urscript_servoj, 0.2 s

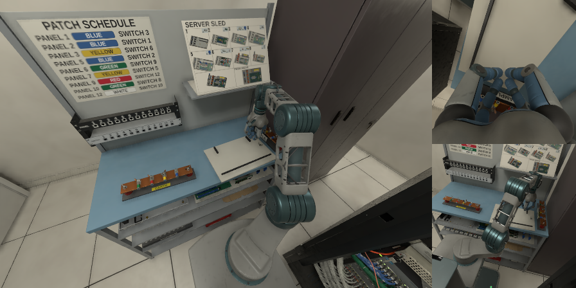R joints 69 -50 27 80 -1 74 -5, 528 -295 118, 0 1 -100, 97 -23 0, 13, tips 0 -16 158, 16 0 157, 0 16 157, -16 0 157. Torso joints 547. Base. Camera 17 134 672, 67 -25 -70, -35 -94 0
servoj([1.2116, -0.8792, 0.4641, 1.3973, -0.0152, 1.2853, -0.0901])
rq_move(234)
set_thumb([0.000, -0.016, 0.158])
set_index([0.016, 0.000, 0.157])
set_middle([0.000, 0.016, 0.157])
set_ring([-0.016, 0.000, 0.157])
set_torso([0.547])
set_base([0.000, 0.000, 0.0000])

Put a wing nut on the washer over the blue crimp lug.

servoj([1.2319, -0.7974, 0.5817, 1.2325, 0.0123, 1.3261, -0.2164])
rq_move(233)
set_thumb([0.000, -0.016, 0.157])
set_index([0.015, 0.000, 0.157])
set_ring([-0.015, 0.000, 0.157])
set_base([0.000, 0.000, -0.0003])
